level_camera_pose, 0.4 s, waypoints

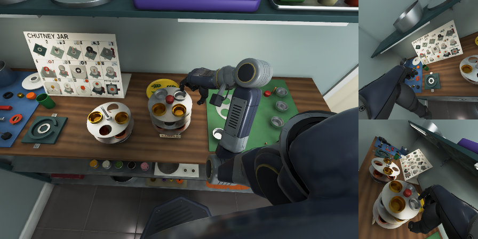R 43 436 385, -19 97 14, -77 -24 59, 42, tips 15 7 124, 15 86 126, 6 43 74, -10 41 66, -21 39 60. L -511 262 207, 0 100 0, 38 0 -92, 96, tips 15 12 123, 21 -106 124, 4 -106 125, -13 -107 122, -28 -104 102. Base. Head -22 57. Camera 656, 0 84 54, 100 0 0
R511609346481597514423476559042t500500500i500500500m500500500r500500500l500500500 L372566302500600500538500408096t500500500i500500500m500500500r500500500l500500500 B500500500 E500500

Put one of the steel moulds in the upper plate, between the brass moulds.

R531621343484598513423480560042t500501500m500500499r500500499l500500499
